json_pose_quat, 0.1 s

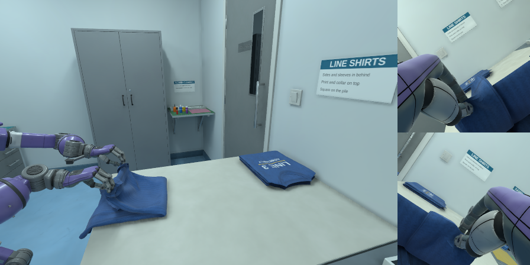R 688 -90 935, 64 5 -77, 77 6 64, 0, tips 18 44 123, 20 61 126, 4 58 125, -12 52 122. L 688 99 936, 64 -5 -77, -76 8 -64, 0, tips 18 -44 123, 16 -59 125, 4 -56 124, -12 -52 121. Base. Camera 935 -748 1334, 14 94 -30, 99 -15 -2
{"right": {"position": [0.688, -0.090, 0.935], "rotation": [0.229, 0.638, 0.691, 0.250], "gripper": 0.000, "thumb": [0.018, 0.044, 0.123], "index": [0.020, 0.061, 0.126], "middle": [0.004, 0.058, 0.125], "ring": [-0.012, 0.052, 0.122]}, "left": {"position": [0.688, 0.099, 0.936], "rotation": [0.232, -0.632, 0.696, -0.250], "gripper": 0.000, "thumb": [0.018, -0.044, 0.123], "index": [0.016, -0.059, 0.125], "middle": [0.004, -0.056, 0.124], "ring": [-0.012, -0.052, 0.121]}, "base": [0.000, 0.000, 0.000]}

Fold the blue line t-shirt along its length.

{"right": {"position": [0.673, -0.090, 0.921], "rotation": [0.247, 0.631, 0.684, 0.270], "thumb": [0.020, 0.076, 0.105], "index": [0.020, 0.038, 0.116], "middle": [0.005, 0.048, 0.120]}, "left": {"position": [0.673, 0.099, 0.923], "rotation": [0.252, -0.628, 0.685, -0.271], "thumb": [0.021, -0.074, 0.105], "index": [0.020, -0.037, 0.116], "middle": [0.005, -0.047, 0.120]}}
